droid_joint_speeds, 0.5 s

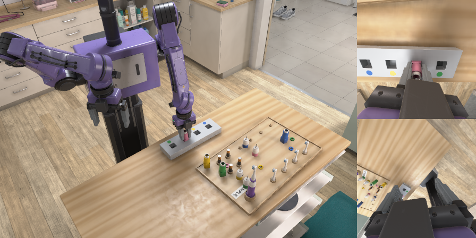R joints 152 29 46 94 109 104 -137, 472 -160 367, 0 0 -100, -57 -82 0, 94. L joints 148 -14 11 130 25 -19 1, 365 163 56, 1 0 -100, -3 -100 0, 25. Torso joints 787. Base. Camera 1244 -270 1004, -69 32 -65, 46 89 -5

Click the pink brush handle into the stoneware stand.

[0.02, 0.01, 0.00, 0.02, 0.00, 0.00, 0.01, 0.00, 0.13, 0.00, 0.02, 0.05, 0.01, -0.08, 0.04, 0.84, 0.000, 0.000, 0.000, 0.000]
